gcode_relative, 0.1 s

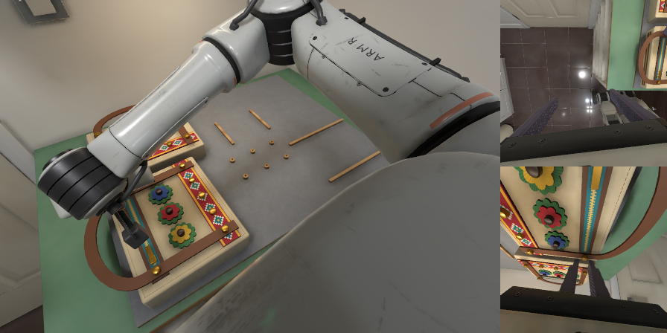R 532 -49 92, 65 -9 -75, 16 99 1, 23. L 381 300 247, 0 0 -100, 0 -100 0, 128. Base. Head -41 48. Camera 129 -52 489, 50 -44 -75, -66 -75 0

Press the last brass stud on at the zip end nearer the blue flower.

T1 G91 G1 X-8.7 Y-0.9 Z17.1 A-0.4 B1.0 C0.0 S62.5
